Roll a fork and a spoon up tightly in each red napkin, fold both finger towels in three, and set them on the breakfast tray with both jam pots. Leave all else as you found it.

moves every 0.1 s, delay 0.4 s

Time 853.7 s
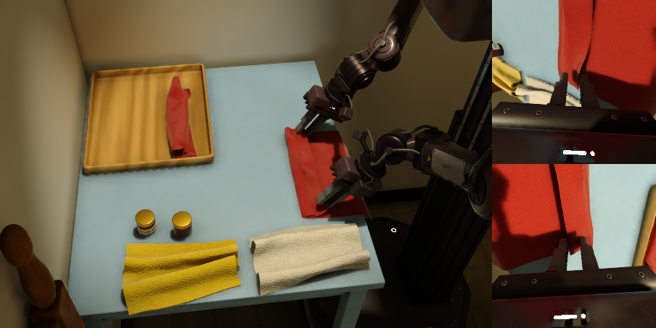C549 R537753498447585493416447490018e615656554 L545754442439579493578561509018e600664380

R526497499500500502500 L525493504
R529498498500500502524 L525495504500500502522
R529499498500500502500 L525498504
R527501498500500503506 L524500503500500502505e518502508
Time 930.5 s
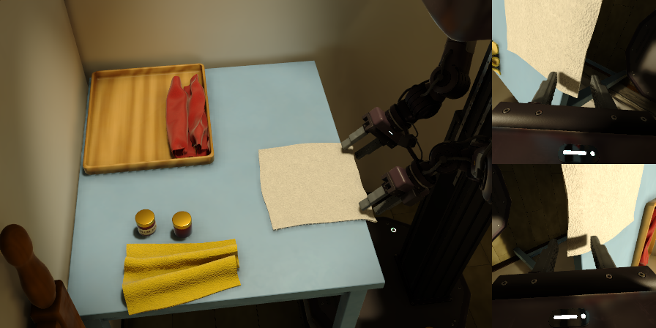C549 R566761487430571492430429492050e633653536 L571761441434575492571566526051e606666388

R500492500 L500492500
R502495500 L502495500500500501496
L501498500
L500500500500500500500
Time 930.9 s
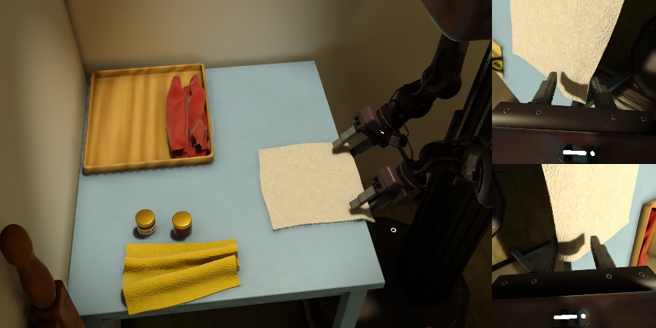C549 R561759487430571492430429492050e631654536 L566759441434575492571566526051e603666386

hold
L500500500
hold
R500499501
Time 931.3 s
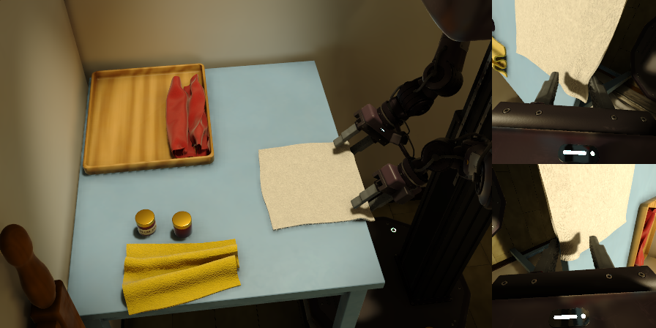C549 R561757487430571492430429492047e632653537 L567758441433574492571566526046e603665385

hold
hold
R500500500500500500497 L500500500500500500497
hold
hold
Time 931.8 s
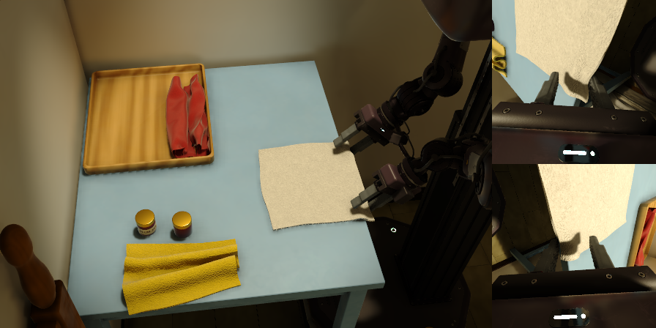C549 R561757487430571492430429492047e632653537 L566758441434574492571566526046e603665385

R500500500500500500497
hold
R500500500500500500497 L500499500500500500497
hold
R500500500500500500497 L500500500500500500497
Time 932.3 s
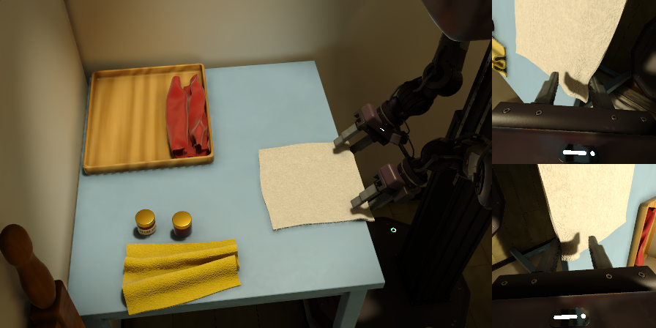C549 R561757487430571492430429492044e632653538 L566758441434574492571566526046e603665385

hold
R501500500500500500497 L500500501500500500497
hold
R500499500500500500497 L500500500500500500497
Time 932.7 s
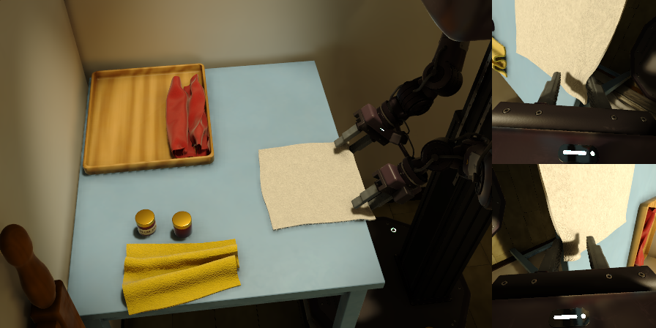C549 R561757487430571492430429492038e632653537 L566757441434574492571566526040e603665385

hold
R500500500500500500497 L500499500500500500497
hold
R500500500500500500497 L500500500500500500497
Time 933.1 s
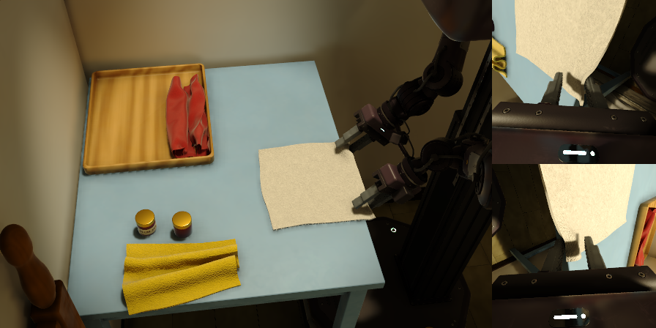C549 R561757487430571492430429492032e632653537 L566758441434574492571566526034e603665385

hold
R500500500500500500497 L500500500500500500497
hold
R500500500500500500497 L501500500500500500497
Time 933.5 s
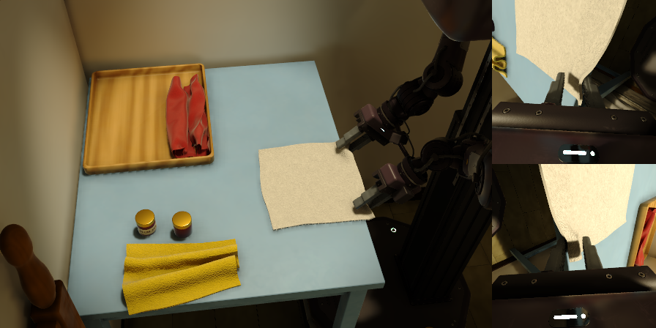C549 R561757487430571492430429492026e632653537 L566757441434574492571566526028e603665385

hold
R500499500500500500497 L500500500500500500497
hold
R501500501500500500497 L500499500500500500497
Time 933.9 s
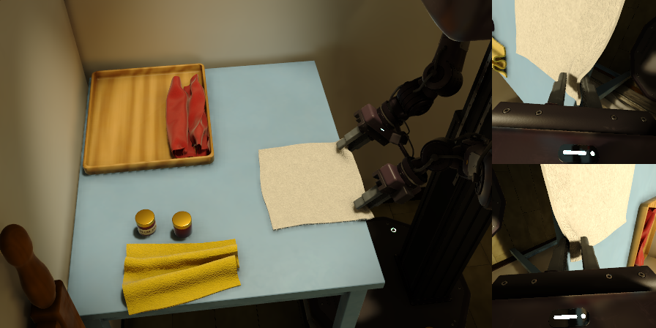C549 R561757487430571492430429492020e632653537 L566758441434574492571566526022e603665385

hold
R500500500500500500497 L500500500500500500497
hold
R500500500500500500497 L500500500500500500497
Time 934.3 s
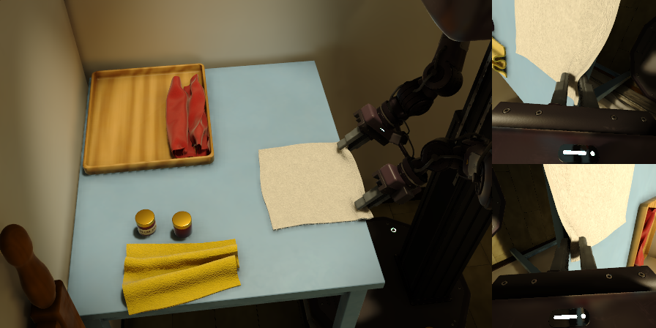C549 R561757486430571492430429492015e632653537 L566758441434574492571566526016e603665385

hold
R500500500500500500497 L500500500500500500497
hold
hold
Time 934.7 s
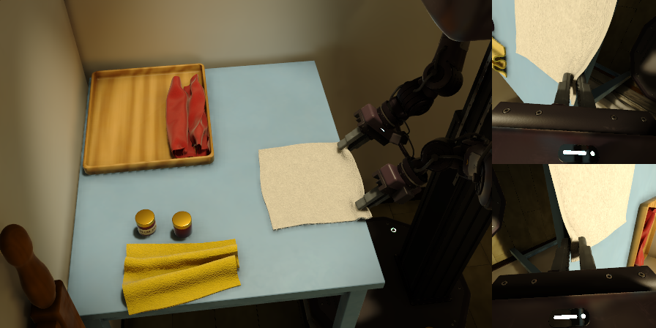C549 R561757487430571492430429492013e632653537 L566758441434574492571566526010e603665385

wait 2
R500497500500500498500 L500495500500500498506
R499494500500500495500 L499491500500501496500
R498491500501500491500 L497489500500502493500e490495486
R497490500501500489500 L496489500499502491500e488494484
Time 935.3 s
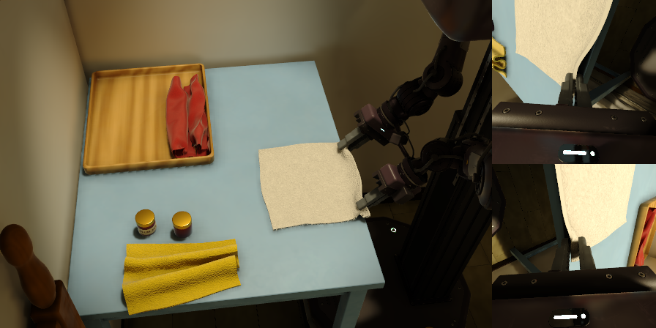C549 R561757487430571492430429491013e632653537 L566758441434574492571566526003e603665385

R495490500501500488500 L495489500499502489500
R495490500502500488500 L495491500500502488506
R495491499502500488500 L495492500500503488500
R494492499501500488497 L494493499500503488500
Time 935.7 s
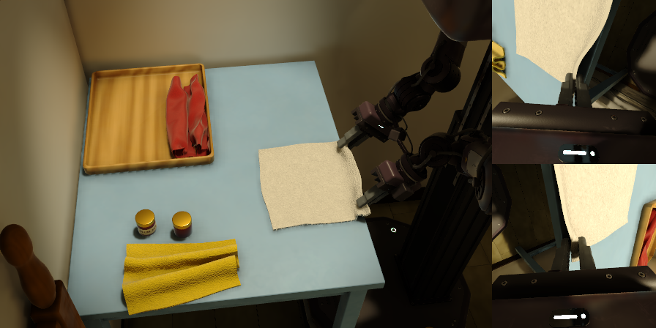C549 R561755486436576492424435491013e633652540 L566755441438578493575561525003e601664381

R493493499501500488500 L494494500500503488500
R493494500501500488500 L494495500501503489500
R493495499501500488500e495507490 L494495500501503489500
R493495499502500489500 L494496499500503489500
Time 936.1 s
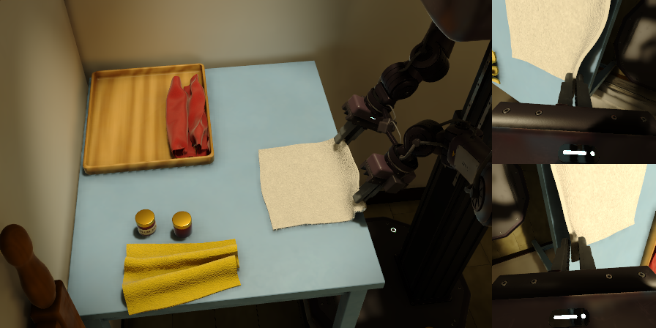C549 R559751486451587494414450490013e633651542 L564750441452588494585548521003e597660373

R494496499501500491500 L495497499500503491500
R496498500501501493500 L497498500501502493500
R498500501501501496497 L499499500
R500500501500500499500
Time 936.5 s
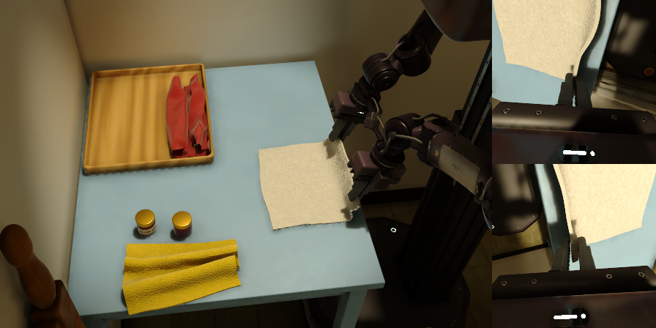C549 R555748486467594496406467489012e630653539 L561748440468595496593532518003e600657367

hold
hold
hold
hold
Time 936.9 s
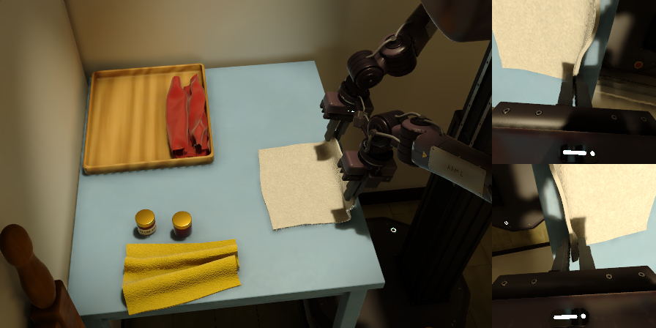C549 R553747486478597498403478489012e628656537 L559747440478597498596522515003e606657367

R498499500500500497500 L498499501500501497500
R496499500501500494500 L495498501500502494500
R492499499501500491500 L493499500500502491500
R491499499501500489500 L490499500501502488500
R489499499501500488500 L489499499501501487500
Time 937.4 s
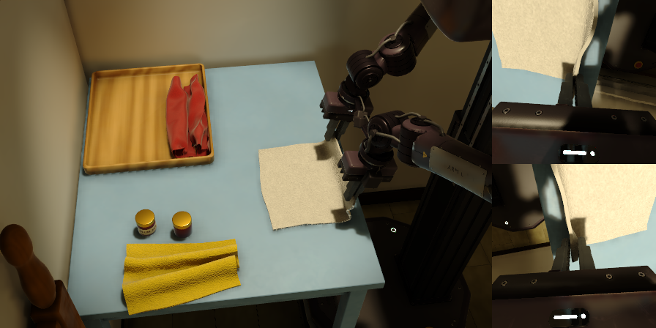C549 R553747486478597497403477489012e628656537 L559747440477597498596523515003e606657367

R489500499502500487497 L490500498501501487500
R489501499502500487500 L489502497501501487500
R488503499501500487500 L489504497501500487500
R489505499501500487500 L488505498501500487500
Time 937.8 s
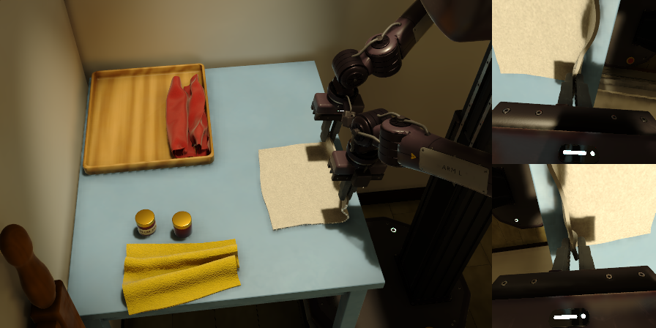C549 R550747485490600499401490488009e623660533 L555747440490599499599510512003e614661375

R489507499502500487500 L489506499501500487500
R490508499502500487500 L490508499501500487500
R491508499501500488500 L491508499501500488500
R494507499501500490497 L493507499501500490500
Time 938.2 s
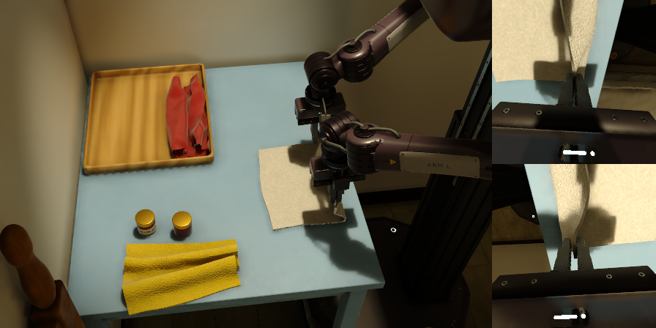C549 R545748485510600501401510488006e613665525 L550748439510599501599490511003e617667397

R496505499501500493500 L496506500501500493500
R498503500
R501500500500500499506 L500500500500500499500
R502499500
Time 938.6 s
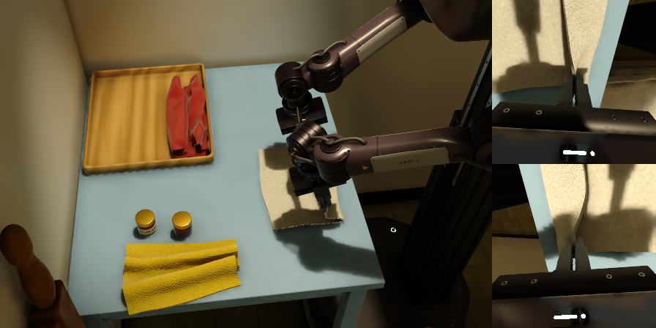C549 R540751484527596503404527489004e600668517 L546751438527596503596473511003e607669412

hold
hold
hold
hold
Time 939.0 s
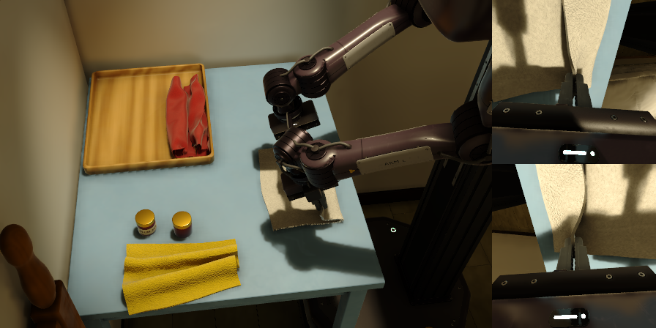C549 R539753484535593504407536489003e596669515 L544753438536593504593464510003e602669415

hold
hold
hold
L502499500
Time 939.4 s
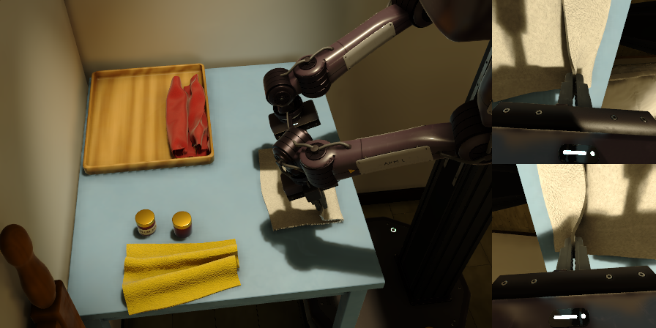C549 R539753484536593504407536489003e596669515 L544753438536593504593464510003e602669415

R502499500
hold
hold
hold
R499500500
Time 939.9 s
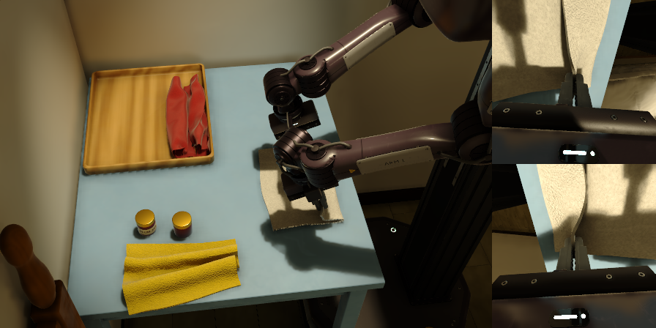C549 R539753484535593504407536489003e596669515 L544753438536593504593464510003e602669415

R497500500 L500500500
R496500500
R497500500 L500500500
hold
hold
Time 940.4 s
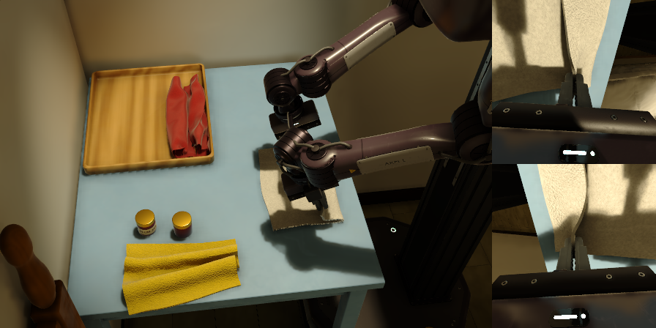C549 R539753484535593504407536489003e596669515 L544753438536593504593464510003e602669415

hold
R501499500500500500527 L501499500500500500527
hold
hold
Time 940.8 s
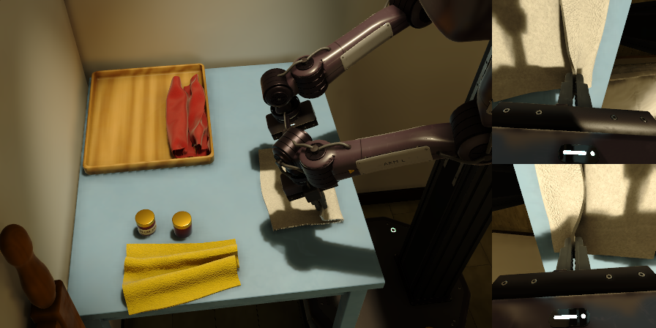C549 R537753484535593504407536489003e594669514 L544753438536593504593464510003e602669415

hold
hold
hold
hold
hold
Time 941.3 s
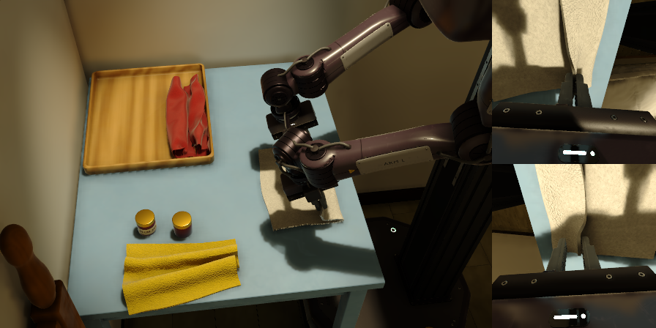C549 R537753484536593504407536489022e594669514 L544753438536593504593464510003e602669415

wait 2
R498498500500500502515 L498498500500500502516
R495497499500500504520 L495496499499500504520
R493496499499500506500 L491495498499500507500
R491494499499500507509 L488495499499500509515
R488494499499500509500 L487494499499500509500
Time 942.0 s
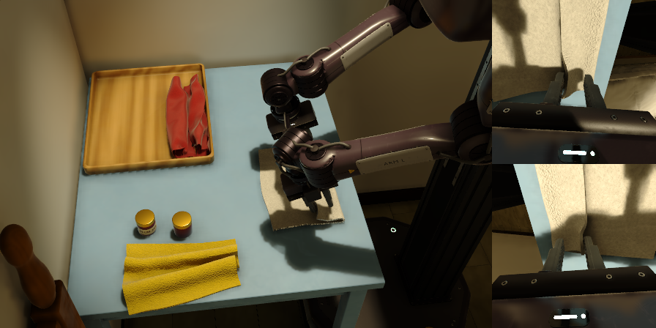C549 R537753484536593504407536489030e594669514 L544753438536593504593464510030e602669415

R487494498499500510500 L486494498499500510500
R489495499499500509497 L487496498499500509500
R492497499499500507500 L490497499499500506500
R496498499499500504497 L494498500500500504497
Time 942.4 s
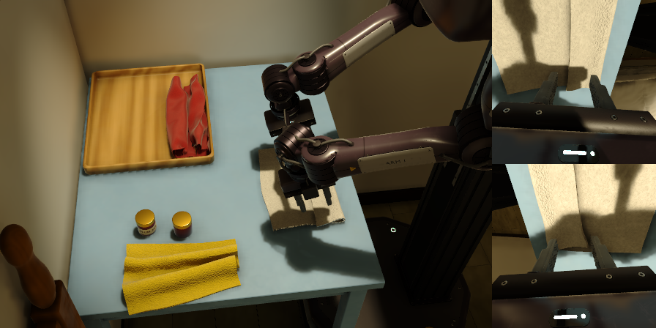C549 R534751483528596503405528489050e596669516 L540751438527596503596473511050e603669412

L499499500
hold
hold
hold
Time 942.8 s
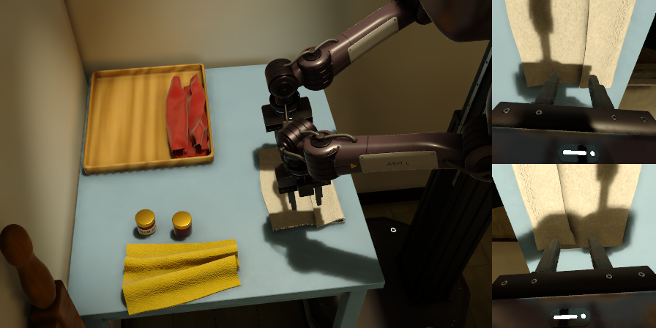C549 R529750483515599502402515488043e598669518 L534750437515599501598485511045e603669406

hold
R497504497500500504497 L496503503500500503497
R492508493499500507500 L490507507499500506500
R489511491499500509500 L487511508499500509500
R488512491499500509500e499499492 L487513508499500509500
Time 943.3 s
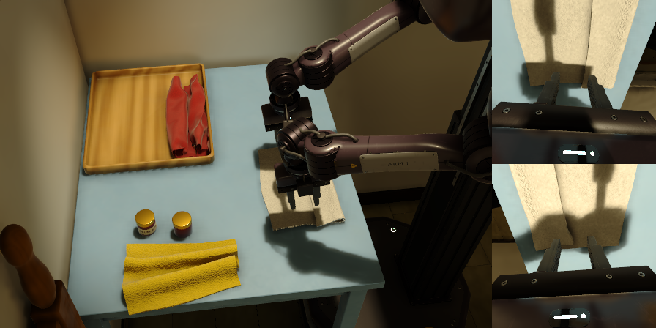C549 R528749483514599501402514488040e598669518 L534750437513599502598486511042e604669405

R493512494499500506497 L492512505500500506497
R498511498 L497510502500500503500
R501509500500500501496 L501510500500500501497
R501508500 L501508501
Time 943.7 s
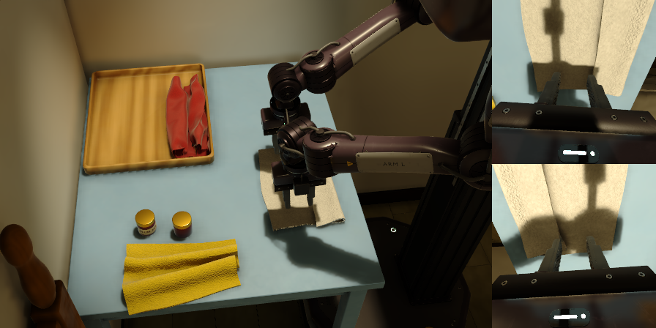C549 R526752481507600501401507488037e598669517 L531752439508600501599492511040e600669400

R501506501 L500505500500500501497
R501503501 L500503501
R501502501 L501502500
hold
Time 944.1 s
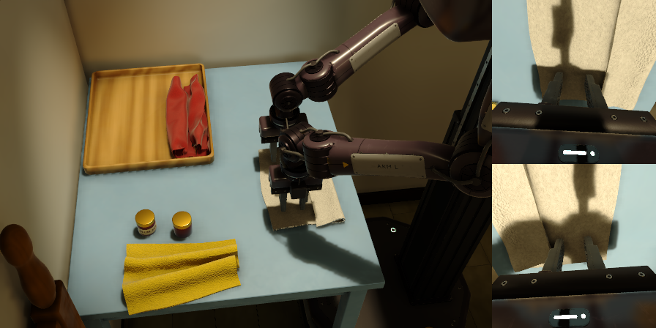C549 R523758478500600500401500488030e598668514 L528758440500600500599500511033e597668397

hold
R504501501 L504502501
R508501502 L508502501
R512501502 L513502502500500499500
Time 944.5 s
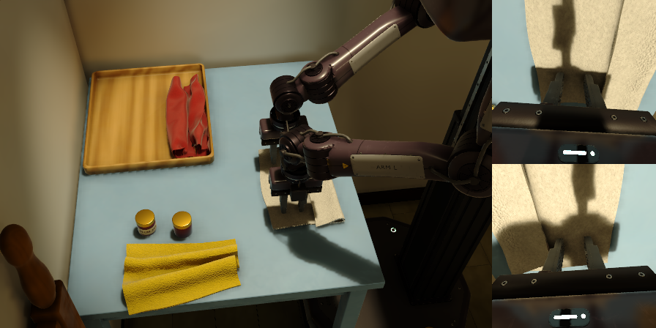C549 R523759478500600500401500488030e597668514 L527759441499600500599501511030e596668397

R516501503 L517501502
R518501503 L519502502
R518501503 L518502501
R517501502 L518502501
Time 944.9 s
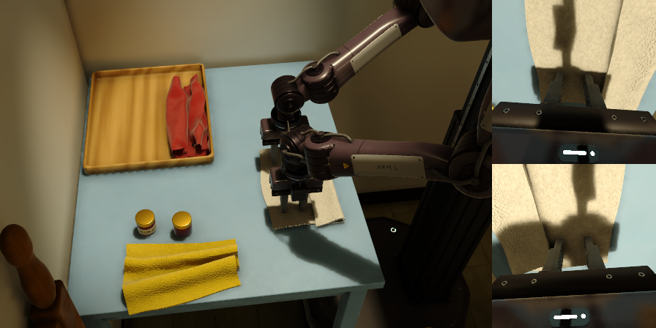C549 R524759478500600500401500488030e598668514 L528759441499600500599501511030e597668396

R517502502 L518502502
R517502503 L518502502
R518501503 L518502501
R518501503 L518502501
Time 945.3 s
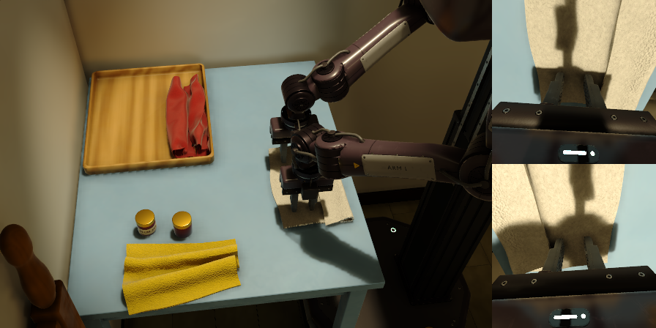C549 R530759479500600500401500488030e603668516 L534759442500600500599500512030e601668395

R516501502 L517502501
R513502502e509497499 L515502502
R511501502 L512502501
hold
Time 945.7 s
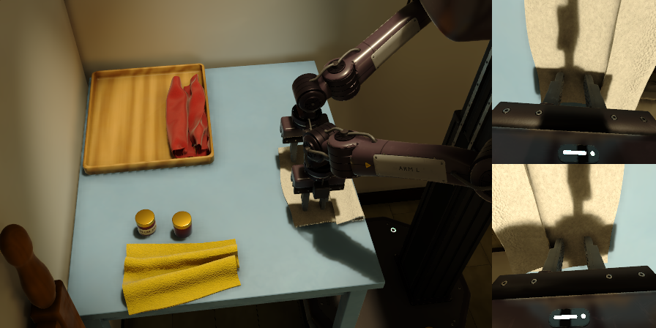C549 R535759480500600500401500488030e608667519 L540759442500600500599500511030e605667392

L504502500
hold
hold
R504501501 L504502500
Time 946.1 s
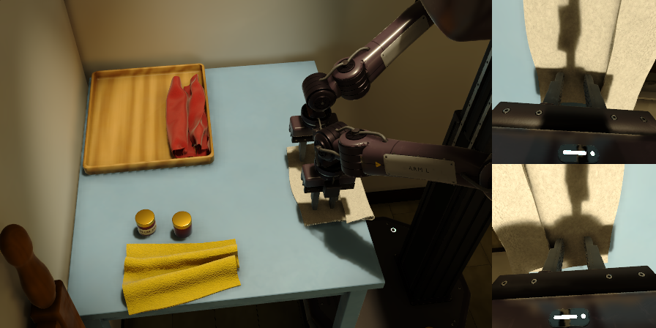C549 R541759481500600500401500488030e612665519 L546759443500600500599500512030e608667390

R505502501 L505502500
R505502502 L506502500
R505501502 L506502500
hold
L504502500
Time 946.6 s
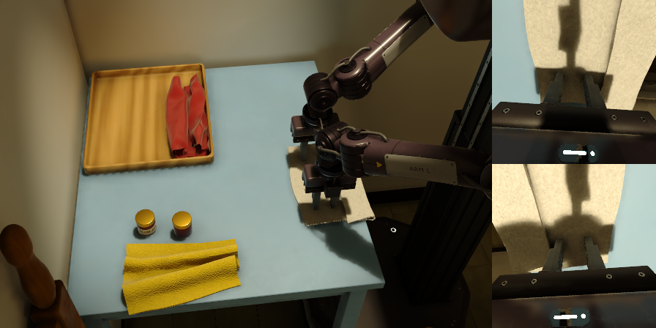C549 R542759481500600500401500488030e612665519 L546759443500600500599500512030e608667390

hold
hold
R503495501500500501500 L504495500500500501500
R504488501500500502504 L505488500500500502504
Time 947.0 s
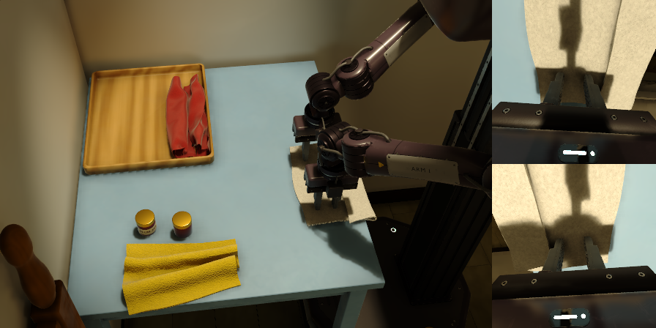C549 R543759481500600500401500488030e613665520 L547759443500600500599500512030e608666390

R506483501500500505500 L506484501499499505500
R509481502499500509509 L507482501499498508508
R515483504498500513500 L512483501499497512500
R520486505498500516514 L518485501499495515513
R520490505498500517500 L521490500499495515500
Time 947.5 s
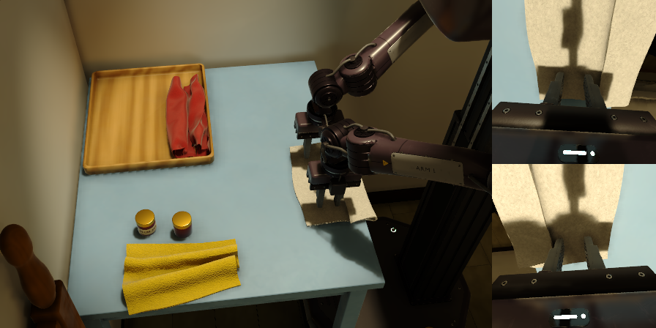C549 R544756481497600500401497488030e614665522 L548756443497600500599503512030e610666388

R518493504498500516506 L520493498500495515507
R516494505498500516500e520482514 L519495497500495515500
R516495506498500516504 L520496495500495515504
R517496505498500516500 L520496496500495515500
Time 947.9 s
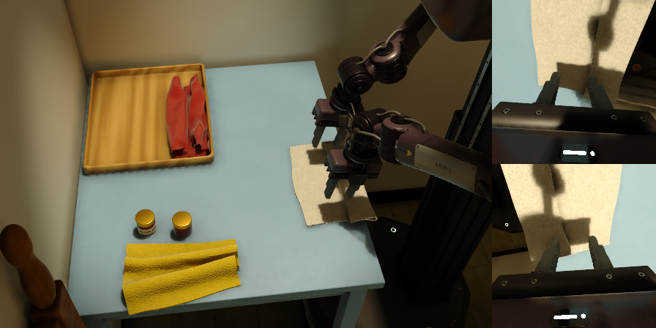C549 R549750482480598498403480489044e625659531 L553750443481598498597519516043e607660374

R516496505499500515500 L519496496500496514500e489510518
R510497502499500509500e495499516 L511497498499498509500e494508514
Re479508522 L504499499499499503500e498503507
Re472511523
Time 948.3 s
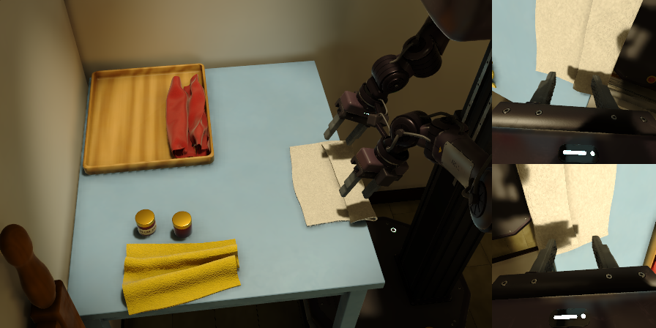C549 R557747485454589494412454490054e634651539 L562747441457590496587542524054e595657369

Re470511520
R500500500e469510518
Re469509516
Re469508513
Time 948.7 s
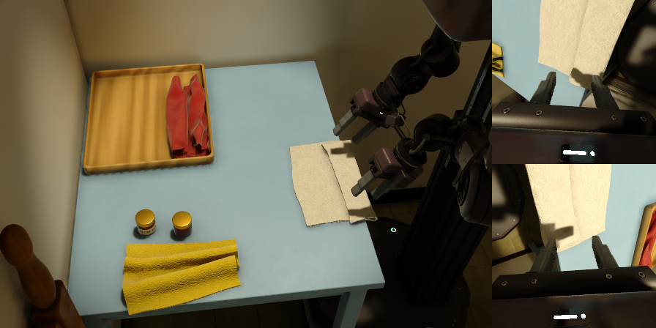C549 R561745485445583493418444490054e632650546 L567746441448585494582551526054e592660374

Re468507511
Re468507509
Re468506507
Re468505504
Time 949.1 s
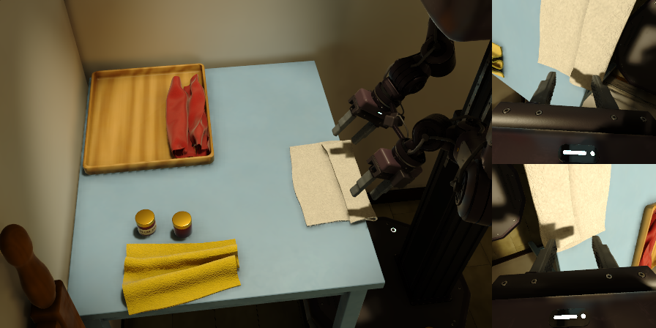C549 R561746485445583493417444491054e618654554 L566746441448585494582551526054e592660374

Re469505503
R502500500500500501500e471505500
R508501502500500505500e487505495 L508501501500500505500e510506509
R515503502499500511500e506505489 L516503501499499511500e524511519
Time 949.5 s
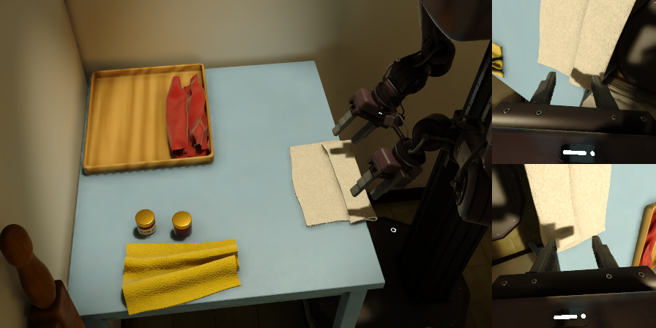C549 R561746485445583493417444491054e604657558 L566746441448585494582551526054e592660374

R521509502498500513500e512508482 L520509502499500513500e533512523
R520517502499500512500e512509478 L519517502499500512500e531509523
R511522501499500507500 L511522501499500507500e523506519
R503523499 L502523500e515503512
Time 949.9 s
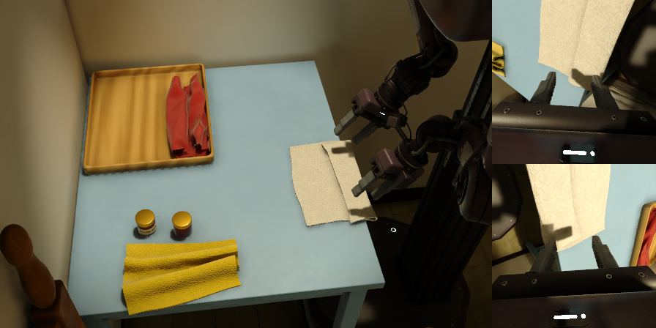C549 R562746486442581493419442491054e594659558 L567746441446584494580553526054e593661375

R497521499500500500500 L497521499e508502508
R496517499e505503491 L496516500
R498510500 L499509500
L501503500
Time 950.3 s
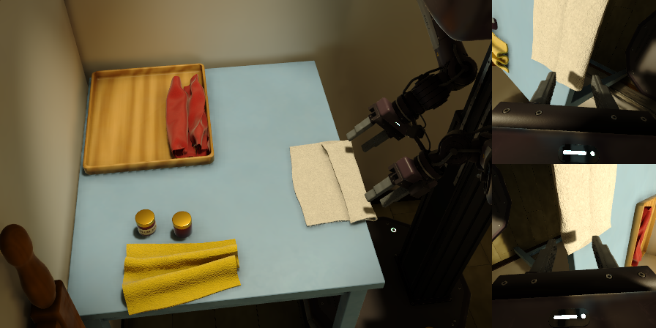C549 R569754487430570492430429492054e599662550 L574754442433574492570566526054e606665385

hold
hold
hold
hold
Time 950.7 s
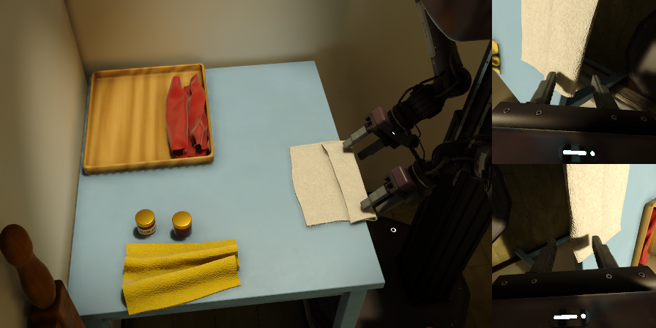C549 R568760486430571492430429492054e600664546 L573760441434574492571566526054e608666387

R499500500 L499500500
R499500500 L499500500
R499500500
hold
hold
